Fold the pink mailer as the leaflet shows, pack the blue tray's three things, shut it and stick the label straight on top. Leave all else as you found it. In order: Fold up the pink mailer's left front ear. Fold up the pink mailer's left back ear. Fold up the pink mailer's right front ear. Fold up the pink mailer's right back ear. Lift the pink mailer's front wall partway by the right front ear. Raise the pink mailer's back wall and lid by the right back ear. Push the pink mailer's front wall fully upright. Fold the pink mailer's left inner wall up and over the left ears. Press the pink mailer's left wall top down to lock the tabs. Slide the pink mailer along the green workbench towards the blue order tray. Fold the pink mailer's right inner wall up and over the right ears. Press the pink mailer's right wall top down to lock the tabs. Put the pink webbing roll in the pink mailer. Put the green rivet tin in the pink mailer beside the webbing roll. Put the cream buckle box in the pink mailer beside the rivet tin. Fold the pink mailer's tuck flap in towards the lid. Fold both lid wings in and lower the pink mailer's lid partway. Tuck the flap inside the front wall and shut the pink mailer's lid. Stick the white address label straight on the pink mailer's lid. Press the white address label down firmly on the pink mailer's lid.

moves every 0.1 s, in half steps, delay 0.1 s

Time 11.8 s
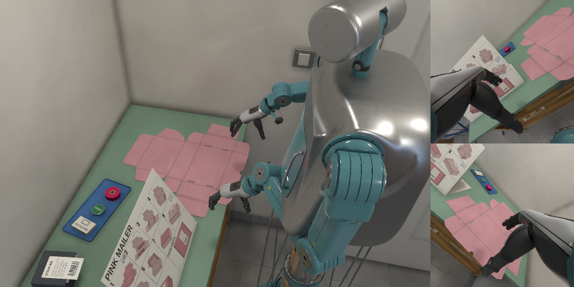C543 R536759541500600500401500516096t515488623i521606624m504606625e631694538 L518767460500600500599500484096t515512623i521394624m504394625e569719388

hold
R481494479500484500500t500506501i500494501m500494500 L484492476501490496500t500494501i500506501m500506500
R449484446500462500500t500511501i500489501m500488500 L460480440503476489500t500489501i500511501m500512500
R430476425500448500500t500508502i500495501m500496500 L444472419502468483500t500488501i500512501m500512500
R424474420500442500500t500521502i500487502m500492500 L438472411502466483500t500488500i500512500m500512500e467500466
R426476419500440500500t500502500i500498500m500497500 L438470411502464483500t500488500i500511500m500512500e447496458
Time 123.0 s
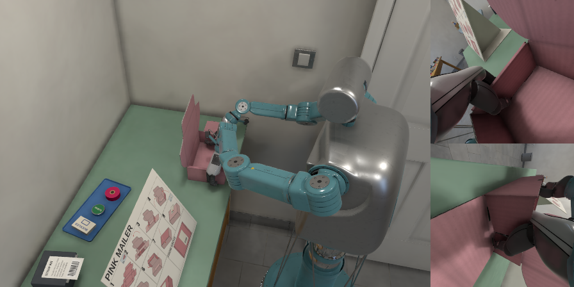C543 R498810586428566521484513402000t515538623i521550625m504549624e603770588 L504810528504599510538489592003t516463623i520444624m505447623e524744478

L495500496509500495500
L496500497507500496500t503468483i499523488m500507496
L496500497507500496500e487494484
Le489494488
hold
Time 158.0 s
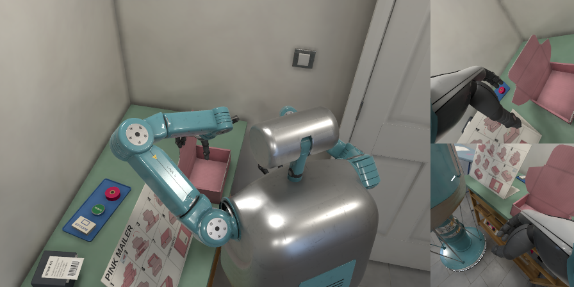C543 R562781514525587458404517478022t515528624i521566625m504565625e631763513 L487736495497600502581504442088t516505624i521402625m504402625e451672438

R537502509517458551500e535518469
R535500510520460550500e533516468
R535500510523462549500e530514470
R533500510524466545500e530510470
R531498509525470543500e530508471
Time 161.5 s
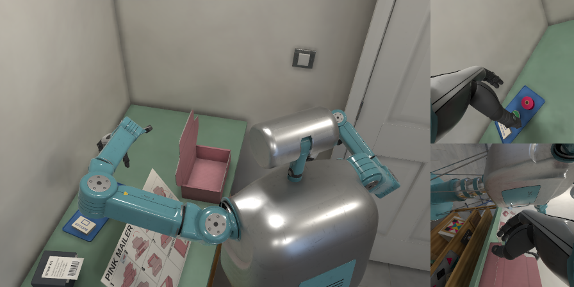C543 R582777523437577507468482407022t515528624i521566625m504565625e655769491 L416757504499600500582501442088t516505624i521402625m504402625e429701416

L465606520498500495500
L468606519496500494500
L466606518496500494500
L468600519498500495500
L481564514
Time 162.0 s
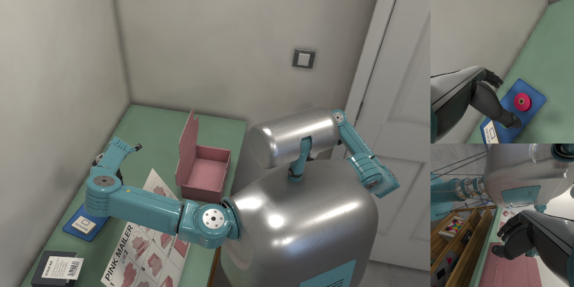C543 R582777523437577507468482407022t515528624i521566625m504565625e655769491 L406785508504600496582495442088t516505624i521402625m504402625e429712426

hold
hold
hold
hold
hold
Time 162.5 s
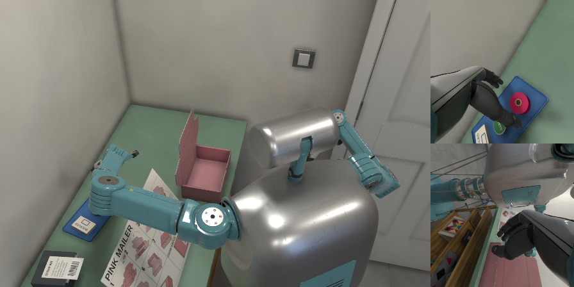C543 R582777523437577507468482407022t515528624i521566625m504565625e655769491 L403793509505600496582494442088t516505624i521402625m504402625e430716429

hold
hold
L502500501
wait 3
L499528502t500495500i500506500m500505500
L498558506
R500500500 L498564506i500505500m500505500
L499554502t499496500i500506500m500505500
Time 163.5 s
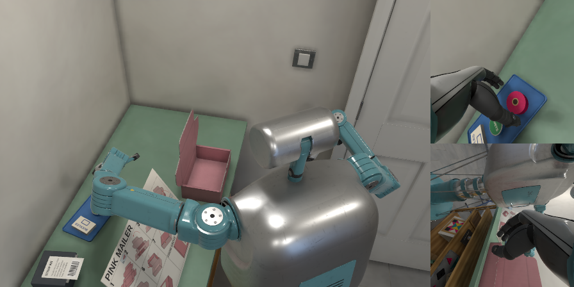C543 R582777523437577507468482407022t515528624i521566625m504565625e655769491 L403799510505600496581494442080t516501625i521407625m504405625e431719432

L501540498500500500500t499496500i500506500m500505500
L501532498t500496500i500505500m500505500
L500522500t500496500i500505500m500505500
L500516500t500496500i500506500m500505500
L499508502t500496500i500505500m500505500
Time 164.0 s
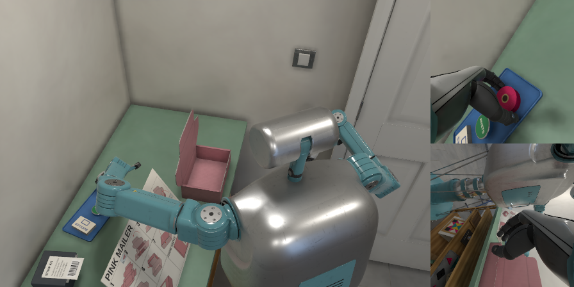C543 R582777523437577507468482407022t515528624i521566625m504565625e655769491 L403810510505600496582493443067t515496625i521414625m504413625e432725434

Lt500496500i500505500m500505500
Lt500496500i500505500m500505500
Lt500496500i500505500m500505500
Lt500496500i500505500m500505500
Lt500501500i501500500m500505500
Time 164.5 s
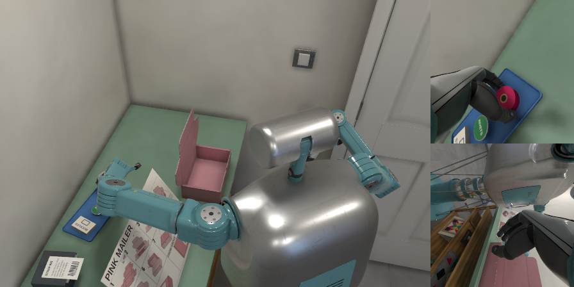C543 R582777523437577507468482407022t515528624i521566625m504565625e655769491 L403810511505600497582494442055t515491624i521421625m504420625e432725435

Lt500499500m499500500
Lt500493500i500504500m500501500
Lt501486499i500508499m500502499
Lt501483498i499511499m500504499
L502496496m500505499
L502456496t501484498i499512498m500507499
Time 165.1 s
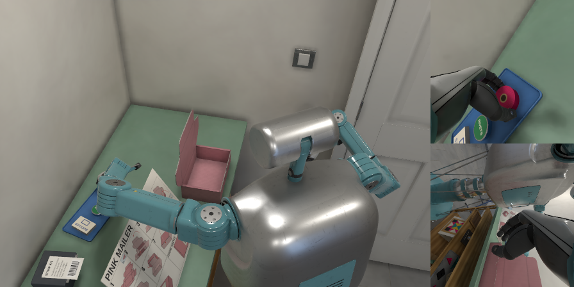C543 R582777523437577507468482407022t515528624i521566625m504565625e655769491 L403810510505600496582494442052t515488624i521421625m504421625e432725435

L503412497e489450476
L513390495502500501500e487438464
L523390488501500503500
L530394485502500505500
L535392484502500505500
